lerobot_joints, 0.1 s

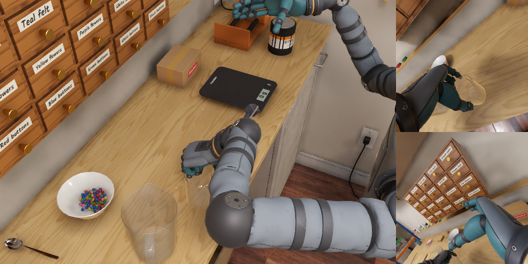R joints 30 49 16 112 -90 63 -120, 470 -217 372, 26 95 -19, 96 -23 14, 96, tips 15 -12 123, 21 106 124, 4 106 125, -13 107 122, -28 104 102. L joints 101 33 -108 113 -125 73 -89, 475 69 96, 0 0 -100, -100 -5 0, 50, tips 15 -3 126, 16 -92 127, 6 -45 64, -10 -42 56, -22 -42 51. Torso joints 736. Camera 179 647 883, 33 -63 -70, -89 -45 -1
{"right_j1.pos": 30.2, "right_j2.pos": 48.7, "right_j3.pos": 16.2, "right_j4.pos": 111.8, "right_j5.pos": -89.9, "right_j6.pos": 63.4, "right_j7.pos": -120.0, "right_grip.pos": 100, "right_thumb_x.pos": 14.9, "right_thumb_y.pos": -12.0, "right_thumb_z.pos": 123.1, "right_index_x.pos": 21.1, "right_index_y.pos": 105.6, "right_index_z.pos": 124.2, "right_middle_x.pos": 3.9, "right_middle_y.pos": 106.3, "right_middle_z.pos": 125.3, "right_ring_x.pos": -12.5, "right_ring_y.pos": 106.7, "right_ring_z.pos": 121.6, "right_little_x.pos": -28.1, "right_little_y.pos": 104.3, "right_little_z.pos": 102.2, "left_j1.pos": 100.7, "left_j2.pos": 33.2, "left_j3.pos": -108.0, "left_j4.pos": 112.7, "left_j5.pos": -124.9, "left_j6.pos": 72.8, "left_j7.pos": -88.6, "left_grip.pos": 52, "left_thumb_x.pos": 15.3, "left_thumb_y.pos": -3.4, "left_thumb_z.pos": 125.7, "left_index_x.pos": 15.6, "left_index_y.pos": -91.7, "left_index_z.pos": 127.2, "left_middle_x.pos": 6.3, "left_middle_y.pos": -45.0, "left_middle_z.pos": 63.7, "left_ring_x.pos": -9.8, "left_ring_y.pos": -42.2, "left_ring_z.pos": 56.5, "left_little_x.pos": -21.8, "left_little_y.pos": -41.7, "left_little_z.pos": 51.1, "t1.pos": 736.4}

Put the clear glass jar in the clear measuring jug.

{"right_j1.pos": 29.9, "right_j2.pos": 48.7, "right_j3.pos": 16.3, "right_j4.pos": 111.9, "right_j5.pos": -89.9, "right_j6.pos": 63.4, "right_j7.pos": -120.1, "right_grip.pos": 100, "right_thumb_x.pos": 14.9, "right_thumb_y.pos": -12.0, "right_thumb_z.pos": 123.1, "right_index_x.pos": 21.1, "right_index_y.pos": 105.6, "right_index_z.pos": 124.2, "right_middle_x.pos": 3.9, "right_middle_y.pos": 106.3, "right_middle_z.pos": 125.3, "right_ring_x.pos": -12.6, "right_ring_y.pos": 106.7, "right_ring_z.pos": 121.6, "right_little_x.pos": -28.2, "right_little_y.pos": 104.3, "right_little_z.pos": 102.2, "left_j1.pos": 103.7, "left_j2.pos": 34.0, "left_j3.pos": -106.8, "left_j4.pos": 113.0, "left_j5.pos": -121.1, "left_j6.pos": 73.6, "left_j7.pos": -90.7, "left_grip.pos": 36, "left_thumb_x.pos": 16.1, "left_thumb_y.pos": -18.0, "left_thumb_z.pos": 126.0, "left_index_x.pos": 16.2, "left_index_y.pos": -76.8, "left_index_z.pos": 128.2, "left_middle_x.pos": 6.3, "left_middle_y.pos": -45.0, "left_middle_z.pos": 63.6, "left_ring_x.pos": -9.8, "left_ring_y.pos": -42.4, "left_ring_z.pos": 56.2, "left_little_x.pos": -21.4, "left_little_y.pos": -41.7, "left_little_z.pos": 51.0, "t1.pos": 736.9}
